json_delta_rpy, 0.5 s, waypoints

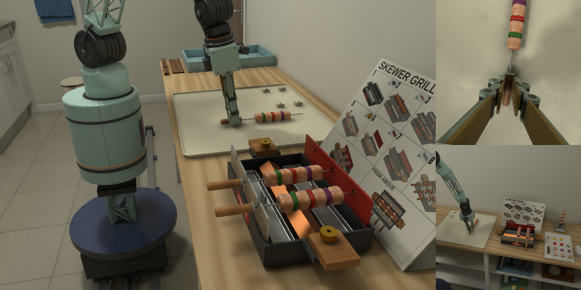R 447 -358 37, 15 -1 -99, -3 -100 0, 16. Base. Camera 186 -1410 482, 17 88 -45, 98 -21 -3

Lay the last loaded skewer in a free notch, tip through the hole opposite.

{"arm": {"position": {"x": 0.0, "y": 0.0, "z": 18.9}, "grip": 0.05}, "base": {"forward": 0.0, "left": -0.1, "turn_left": 0.0}}
